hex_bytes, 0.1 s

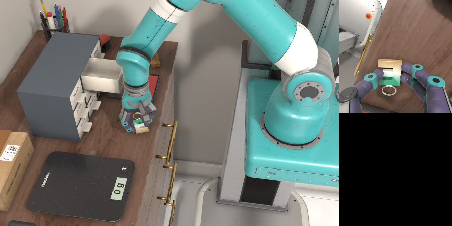R -84 765 699, -3 100 0, -93 -3 -37, 24, tips 0 -25 122, 10 15 123, -10 13 123. Camera 792, 0 72 70, 100 0 0

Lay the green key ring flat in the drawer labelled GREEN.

7D87F673A73D7A5876EA4800800800800800800800800800
